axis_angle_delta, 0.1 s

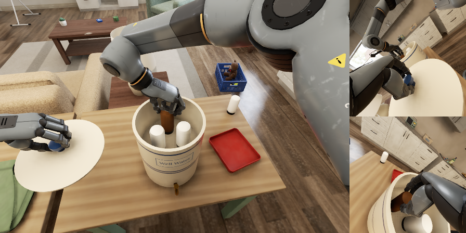R 508 58 272, 0 0 -100, 6 -100 0, 36, tips 17 21 123, 26 73 124, 6 75 124, -13 42 57. L 345 335 290, 19 -25 -95, -34 89 -30, 25, tips 17 -27 123, 25 -68 125, 6 -68 125, -14 -62 121. Camera 129 6 678, 65 4 -76, 7 -100 0

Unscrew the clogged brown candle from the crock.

right position: -0.3 0.1 0.0; rotation: -0.02 0.00 1.00 28.0; gripper: 2.1; thumb: 0.0 2.4 -0.6; index: -0.1 -1.1 -0.2; middle: 0.0 -1.3 -0.4; ring: 0.0 0.1 -0.1
left position: -0.1 0.0 0.3; rotation: 0.43 -0.90 -0.01 0.1; gripper: 1.0; thumb: 0.4 -2.7 -0.9; index: -0.2 2.0 -0.7; middle: 0.0 1.2 -0.5; ring: 0.0 0.0 0.0
